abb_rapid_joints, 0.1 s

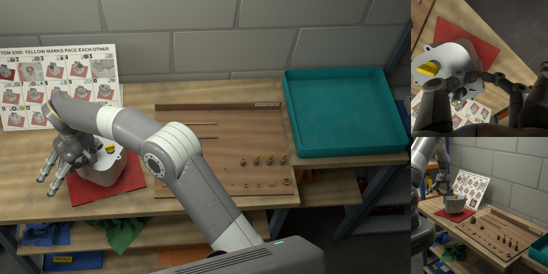R joints -29 51 12 70 -31 71 -97, 611 404 165, 0 0 -100, -50 87 0, 6, tips 0 -16 157, 30 124 157, 0 13 160, -30 123 159. Torso joints 865. Base. Camera -160 240 1441, 52 -15 -84, -21 -98 4
MoveAbsJ [-29.2,51.1,12.3,69.9,-30.7,70.7,-96.6], vmax, fine, tool0;
g_MoveTo 5.6;
Set_thumb [0.0,-15.9,157.5];
Set_index [30.3,124.2,157.2];
Set_middle [0.0,13.0,160.0];
Set_ring [-30.3,122.9,158.7];
Set_torso [865.3];
Set_base [0.0,0.0,0.0];

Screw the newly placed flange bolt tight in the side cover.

MoveAbsJ [-29.5,51.2,11.9,69.7,-30.4,70.7,-95.2], vmax, fine, tool0;
g_MoveTo 0.0;
Set_thumb [0.0,-11.9,157.5];
Set_index [30.3,124.3,157.1];
Set_middle [0.0,8.0,160.0];
Set_ring [-30.3,124.6,157.1];
